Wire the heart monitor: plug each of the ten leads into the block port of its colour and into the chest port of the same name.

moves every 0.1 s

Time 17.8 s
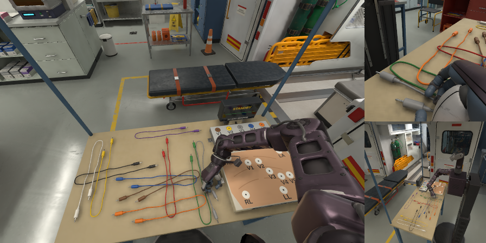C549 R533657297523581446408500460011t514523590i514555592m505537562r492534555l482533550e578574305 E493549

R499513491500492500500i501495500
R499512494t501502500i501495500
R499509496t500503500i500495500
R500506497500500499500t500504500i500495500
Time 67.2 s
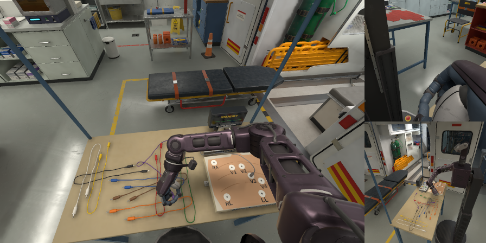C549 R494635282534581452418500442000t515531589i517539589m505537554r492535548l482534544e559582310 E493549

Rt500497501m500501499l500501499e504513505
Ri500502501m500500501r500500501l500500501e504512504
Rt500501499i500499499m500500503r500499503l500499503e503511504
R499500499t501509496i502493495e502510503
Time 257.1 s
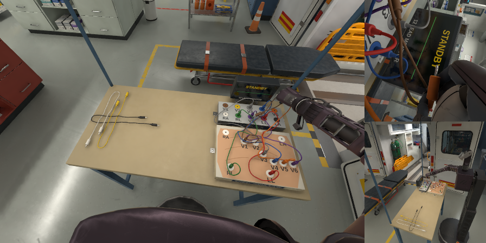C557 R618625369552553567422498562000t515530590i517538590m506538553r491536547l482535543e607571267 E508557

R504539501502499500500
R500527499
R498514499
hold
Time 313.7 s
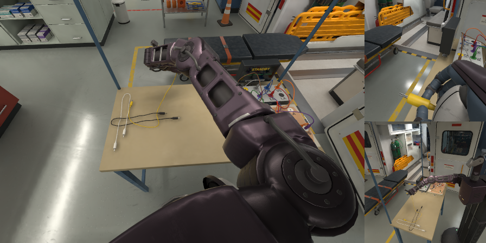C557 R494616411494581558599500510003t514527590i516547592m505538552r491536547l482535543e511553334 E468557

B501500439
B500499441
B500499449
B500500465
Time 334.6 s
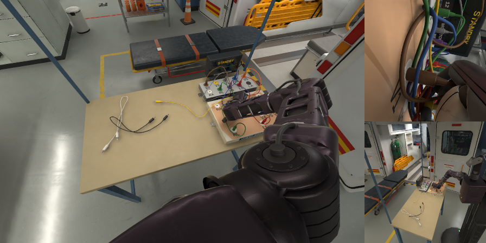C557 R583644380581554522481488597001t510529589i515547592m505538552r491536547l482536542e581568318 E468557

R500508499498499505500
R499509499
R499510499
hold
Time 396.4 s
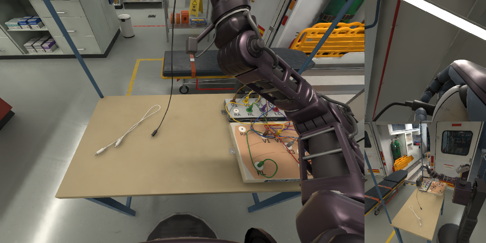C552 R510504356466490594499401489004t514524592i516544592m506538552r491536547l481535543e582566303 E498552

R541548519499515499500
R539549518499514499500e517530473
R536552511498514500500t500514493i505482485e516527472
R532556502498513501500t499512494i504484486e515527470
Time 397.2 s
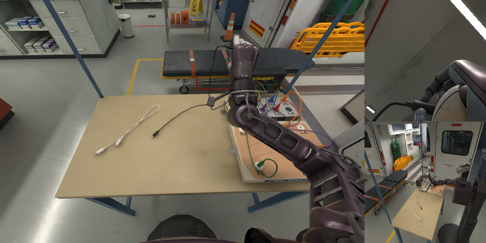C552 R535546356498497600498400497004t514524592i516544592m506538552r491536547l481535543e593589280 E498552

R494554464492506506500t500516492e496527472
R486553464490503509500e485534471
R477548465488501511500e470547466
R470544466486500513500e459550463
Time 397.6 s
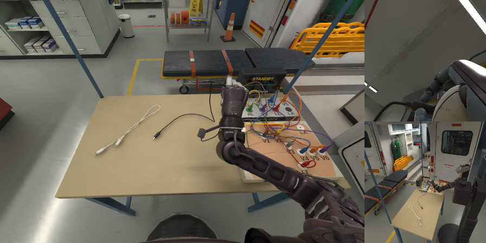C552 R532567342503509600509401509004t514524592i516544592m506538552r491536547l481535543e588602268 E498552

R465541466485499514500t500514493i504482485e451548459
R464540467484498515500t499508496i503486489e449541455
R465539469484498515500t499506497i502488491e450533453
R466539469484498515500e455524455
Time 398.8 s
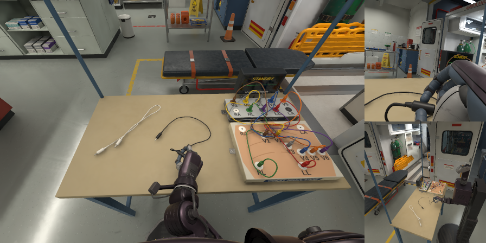C552 R500613309471567569560457567004t513524592i516544592m506538552r491536547l481535543e546622222 E498552

R486533481480500518500t500506497i502488491e495497487
R490530484481501515500t500508496i503486489e500498492
R495528488484501512500t500507496i502487490
R499522493488500508500i503487490
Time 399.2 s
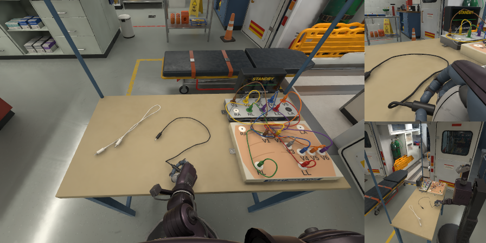C552 R496625301457574551567488573004t513524592i516544592m506538552r491536547l481535543e545621218 E498552

R501514496493500504500i503488491
Rt500506497
hold
hold
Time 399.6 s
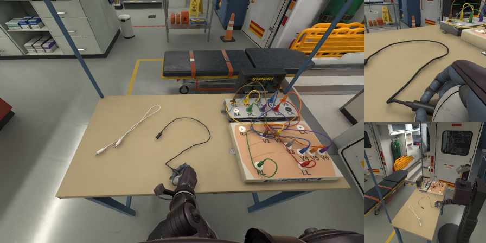C552 R496629300454575547567495574004t514524592i516544592m506538552r491536547l481535543e546621217 E498552

hold
hold
R499501502
R499501503
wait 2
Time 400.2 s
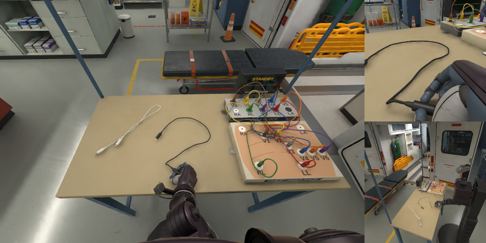C552 R496629301454575547567495574004t514524592i516544592m506538552r491536547l481535543e545621217 E498552

hold
R501505500497500501500
R502510499495500502500
hold
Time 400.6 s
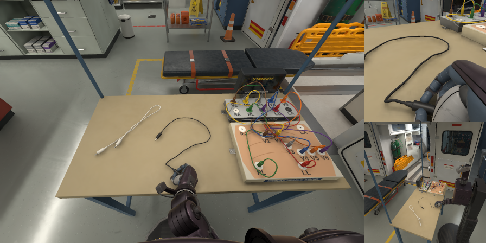C552 R496631300453576544567499574004t514524592i516544592m506538552r491536547l481535543e546621217 E498552

R500504499
hold
hold
hold
Rt500503499i502493496
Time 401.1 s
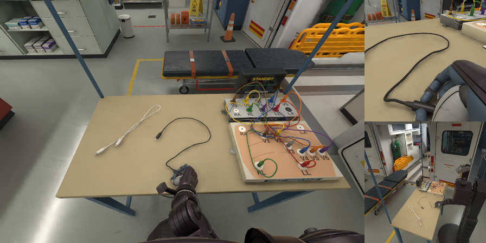C552 R497632300453576544567499574004t514524592i516544592m506538552r491536547l481535543e546621217 E498552

R500499501t499500500i500499500
Rt500498500i499502500
Rt500495500i497505500
R499500500t500490499i498514499m500499502r500500501l500500501
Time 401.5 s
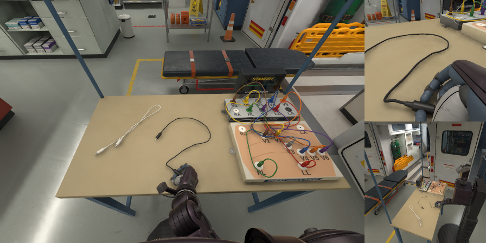C552 R497631300453576544567499574008t513522592i516546593m506538552r491536547l481535543e546621217 E498552

Rt500491499i498515499m500499505r501497503l501498504
Rt500498499i498510499m500500506r500499504l500499503
Rt501504499i499503499m500500505r500498504l501498504
Rm500500505r500499505l501499503
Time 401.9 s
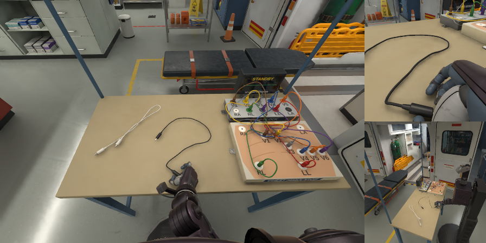C552 R497631300453576544567499574020t513516591i514560592m506537558r491534551l481534547e546621217 E498552

R499499501t501503500
R499494501t500502500m500500503r500501503e501495502
R499488501r500500501l500500501e502488502
R500481500r500500501l500500501e502480501
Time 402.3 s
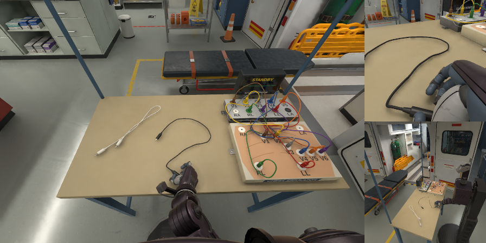C552 R497631300453576544567499574016t514520591i514559591m506537562r492534555l482533549e546621218 E498552

R499476500e500477500
R499470500e497476501
R499472501e497477501
R499476501e499478500
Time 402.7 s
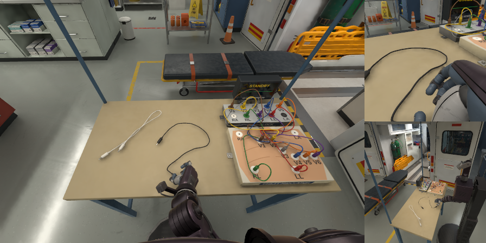C552 R497629300453576544567499574016t514520591i514559591m506537562r492534555l482533550e546621218 E498552

R499478501e500477500
R499477500e500476500
R499477500e500476500
R500477500e500477500
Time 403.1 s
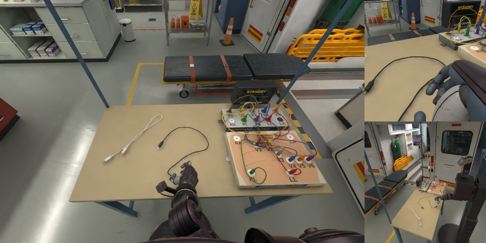C552 R497629300453576544567499574016t514520591i514559591m506537562r492534555l482533550e546621218 E498552

R500479501e501478500
R499478501e500478500
R499478501e500477500
R499478500e500477500
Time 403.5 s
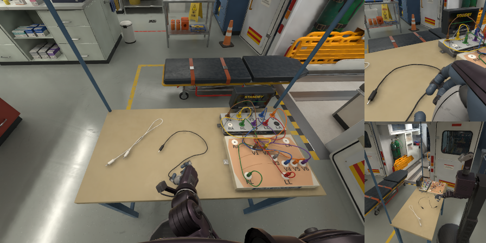C552 R497629300453576544567499574016t514520591i514559591m506537562r492534555l482533550e545621218 E498552

R499479500e501477500
R499478500e501477500
R499481501e501477500
R499486501e503479499
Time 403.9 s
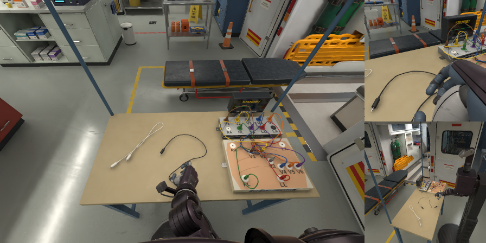C552 R497630300453576544567499574016t514520591i514559591m506537562r492534555l482533550e546621218 E498552

R499493500e502487499
hold
hold
hold
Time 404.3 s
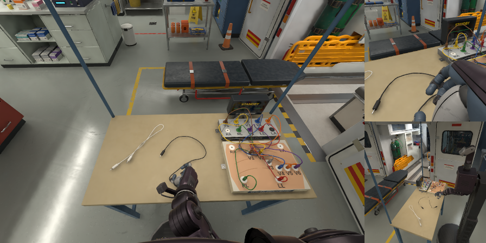C552 R497631300453577544567499574016t514520591i514559591m506537562r492534555l482533550e547621217 E498552

hold
hold
B506504500
R499500501 B517512499
B530522499
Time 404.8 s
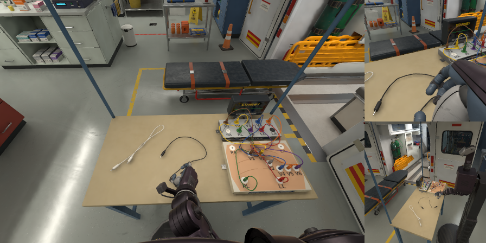C552 R496631301452576544567499574016t514520591i514559591m506537562r492534555l482533550e544621220 E498552

B538528498
B539528498
B533523499
B521515500
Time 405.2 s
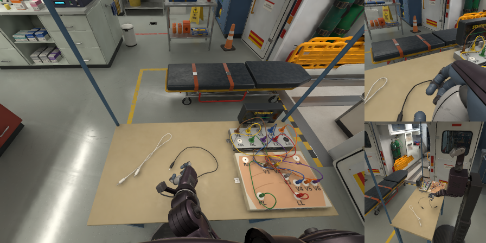C552 R497632300453577543567500574016t514520591i514559591m506537562r492534555l482533550e548621216 E498552

hold
hold
hold
hold
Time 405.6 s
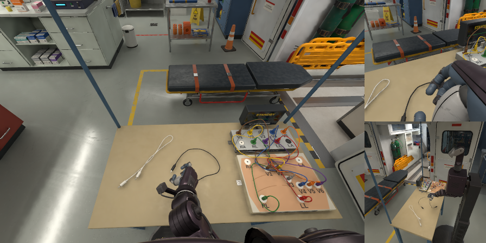C552 R496631300452576544567499574016t514520591i514559591m506537562r492534555l482533550e546621218 E498552

hold
hold
hold
hold
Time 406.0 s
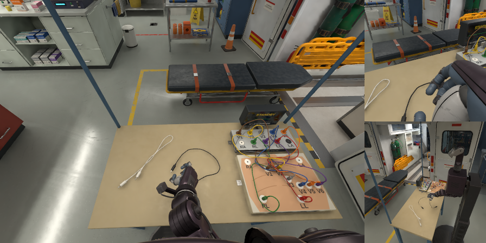C552 R497631300453577544567499574016t514520591i514559591m506537562r492534555l482533550e547621217 E498552

R500496507500492500500t500496500i500503500
R499494516499483500500
R499494528499472499500e531505541
R498497535499464499500
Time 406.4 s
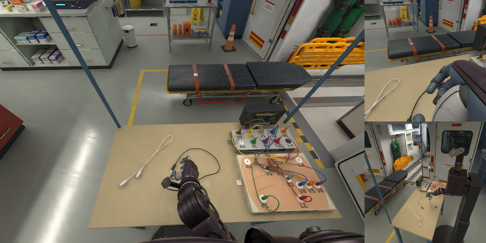C552 R496630305445577533552500586020t514517591i514562591m506537562r492534555l482533550e553623226 E498552

R498499539500459499500
R498502539500457498500
R498507534500457498500
R498512529499456499500
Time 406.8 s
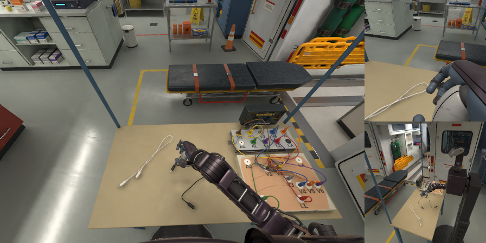C552 R494631318438579499498499600021t514516591i514562591m506537562r492534555l482533550e573616254 E498552

R498518521499457499500
R498523515500457499500
R498529509501458499500e500475547
R498535506501458499500e482488539
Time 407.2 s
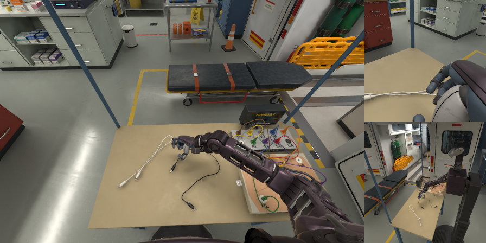C552 R494639323450580466444500583021t514516591i514562591m506537562r492534555l482533550e581603276 E498552

R497543504501459499500
R495548503501460499500
R495548502501465500500
R496544502501471500500
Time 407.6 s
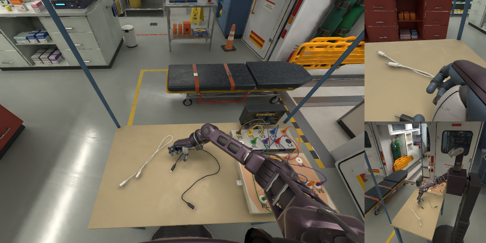C552 R494657324474580446410500544021t514516591i514562591m506537562r492534555l482533550e564604288 E498552

R498534501501479499500
R499523500502486499500
R500512500
hold
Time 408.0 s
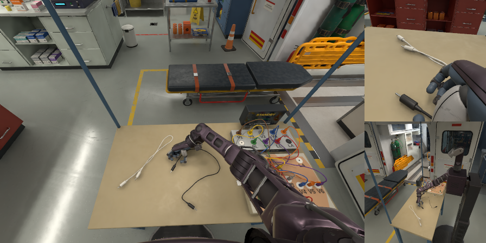C552 R494667324485581443403499524021t514516591i514562591m506537562r492534555l482533550e550603293 E498552

hold
R500500500500500499500
hold
hold
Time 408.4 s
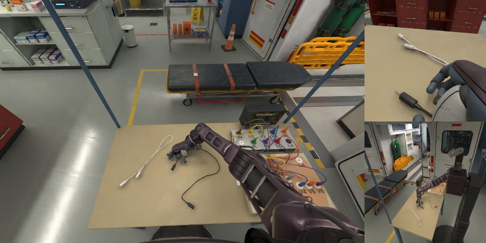C552 R494667324486581443403500523021t514516591i514562591m506537562r492534555l482533550e549603294 E498552

hold
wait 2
R499499498
R499499497
hold
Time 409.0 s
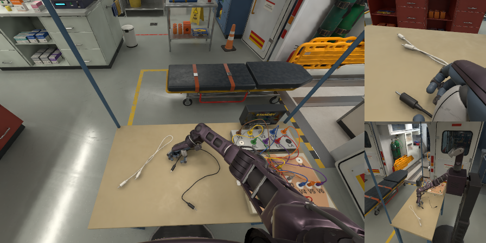C552 R494667324486581443403500523021t514516591i514562591m506537562r492534555l482533550e550603293 E498552

hold
hold
R493507492t500505500i500495500
R487514486
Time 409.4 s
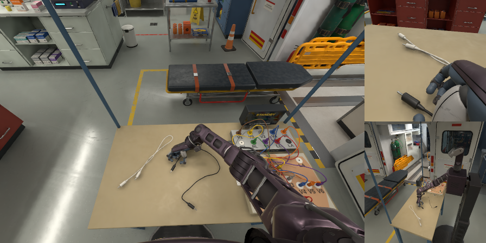C552 R493669322486581443403500523018t514518591i514560591m506537562r492534555l482533550e549603293 E498552

R487517485i500495500
R493514491t500502500i500495501
R497509496t500502500i500495501
Ri501495500
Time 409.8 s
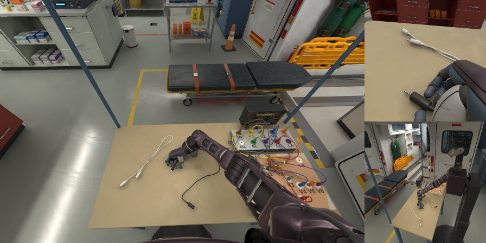C552 R490673320486581443403500523011t514522591i515554592m506537562r492534555l482533550e546606291 E498552

Rt501503500i501494500
Rt500504500i501495500
Rt500504500i500495500
Rt500504500i501494500
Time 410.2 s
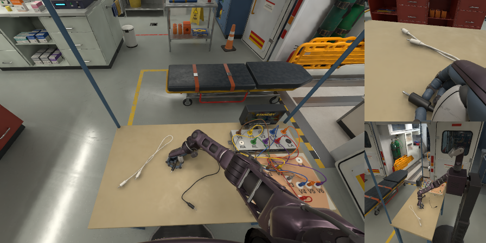C552 R490673320486581443403500523005t515525591i515549592m506537562r492534555l482533550e546606291 E498552

Rt499500499i500498499
R500496499t500506497i501493496m500500498r500500499l500500499
R500486499t501513494i502487492m500500497r500500497l500500498e515496501
R503471500500502500500t502515493i503486491l501500498e532494500
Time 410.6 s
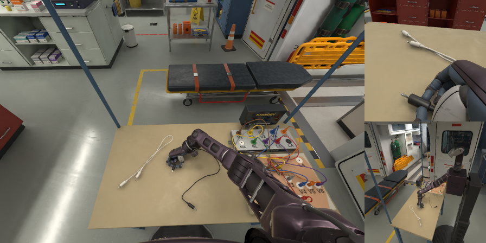C552 R490670319486581443403500524003t514526590i516546592m506537560r492534554l482533548e548606291 E498552

R509455501501507500500t501510496i502490495m500500497l501501498
R516444502502511500500t501509497i501491495r500500498l501501498
R521438502502514499500t502511496i502490494m500500497r500500498
R529441504503515499500t502513494i503488492r500500498l500500498
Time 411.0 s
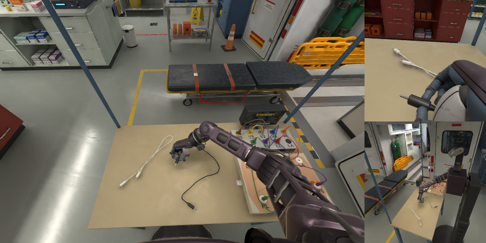C552 R496649321479583448407500538003t514526590i515546592m506537557r492534551l483534546e568601289 E498552

R539446507504517498500t502515493i503486491m500500497r500500498l500500498
R552458509505517497500t502516492i503485490r500500498
R563470512505517495500t503517491i504483489m500500498r500501498l500501498
R570482513506516495500m500500498e547470474
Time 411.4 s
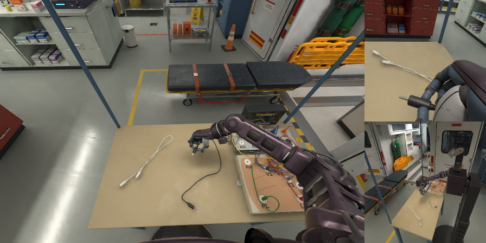C552 R517635325473587460418501558002t513527590i516546592m506537554r492534549l482534544e589591282 E498552

R571489514506514495500m500501498r500501499
R573492514506514494500t503515492i503485490r500501499l500501499
R572493514506514494500t502510495i502490493
R572493513507514493500t503508497i502492495
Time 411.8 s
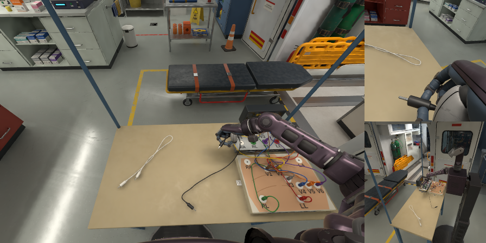C552 R546632331473592473431501572003t513527590i517546592m506538553r492535548l482535543e603581271 E498552

R572493514508514491500t502508497r499501499
R572494514508515488500
R571496514509515484500
R569496514509514480500t503510496i499491494
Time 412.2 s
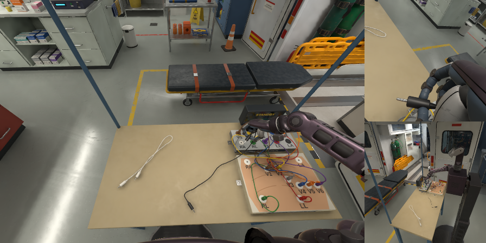C552 R574630337485598488447502585003t513527590i519546592m506538553r491536547l482535542e611571263 E498552

R569497514510514476500t504511495i499489493
R570498514510515473500t504513494i501488492
R570499514511515472500t503515493i503487491
R569499514511515472500t502516492i503485490
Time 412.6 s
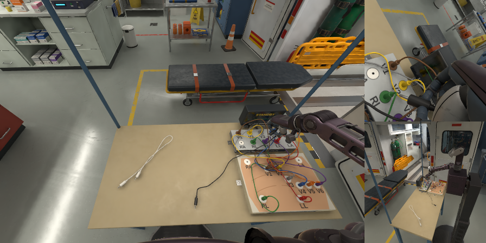C552 R603629344518598501466505594003t514527590i516546592m506538553r491536547l482535542e614565259 E498552

R568500515511515473500t503518491i504484489
R567504515511515471500
R562512514510514469500
R553523513509513466500
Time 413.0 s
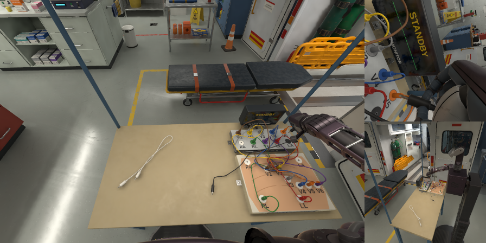C552 R630632349555584507486501599002t514527590i516546592m506538553r491536547l482535542e612569260 E498552

R541535511508511464500e476547518
R526543508507509468500
R513545505505505477500
R504540502503503487500
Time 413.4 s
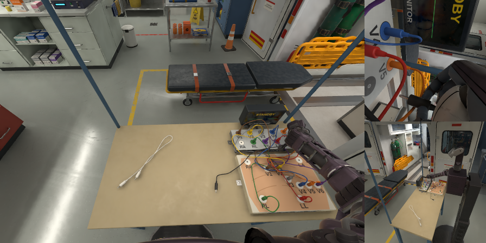C552 R641646352581558505496497600002t514527590i516546592m506538553r491536547l482535542e602586267 E498552

R500533500501501494500
R498520500
R497509499t502516492i503485490
Rt502511495i503489493
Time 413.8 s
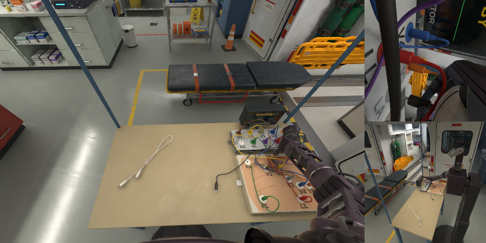C552 R641653352583556505496496600002t514527590i516546592m506538553r491536547l482535542e596593270 E498552

Rt502509497i502491495
R499499500
hold
hold
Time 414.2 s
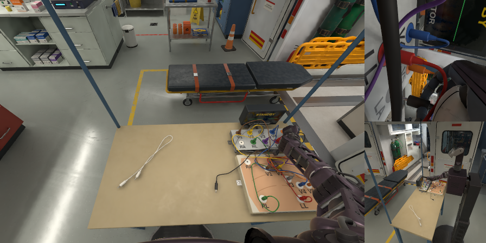C552 R641653352583556505496496600003t514526591i517546593m506538553r491536547l482535542e595593270 E498552

hold
hold
hold
R499498500
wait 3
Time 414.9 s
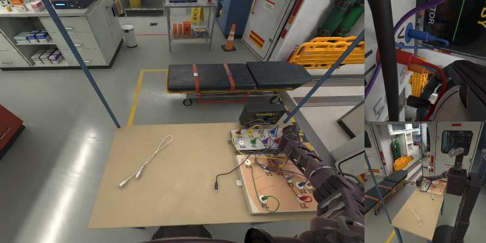C552 R641653352583556505496496600003t514526591i517546593m506538553r491536547l482535542e595593271 E498552

R501503500505500500500
R502507501508500501500
R501507500507500501500
hold
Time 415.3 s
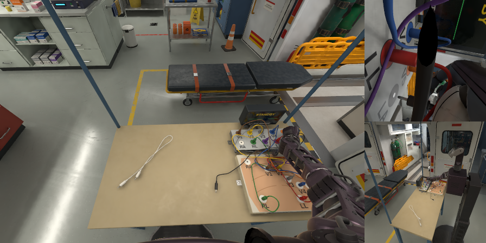C552 R642655353582556509496489599003t514526591i517546593m506538553r491536547l482535542e593595271 E498552

R499500499501500500500
hold
hold
R498500499499500499500
R497501499498500498500
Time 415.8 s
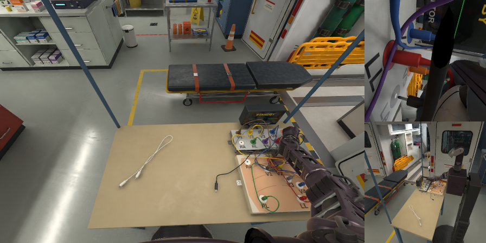C552 R642655353582556509496489599003t514526591i517546593m506538553r491536547l482535542e593596271 E498552

R497504500
R497505500499500499500
R497504500
hold
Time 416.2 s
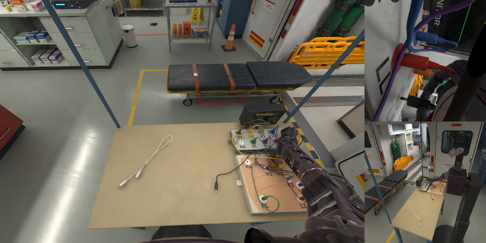C552 R642657353583555508496490599003t513527591i517546593m506538553r491536547l482535542e592596272 E498552

R499501499t502511495i500489493
Rt502513494i501487492
Rt503514493i501486491
R499501499t504520489i502481486
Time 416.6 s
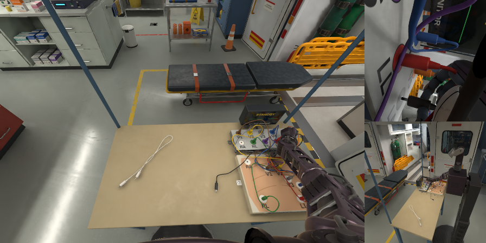C552 R642657353583555508496490599003t513527590i517546592m506538553r491536547l482535542e591596272 E498552

R499502499500500500500t504522487i504479484
R499504499
R498508499
R498510498
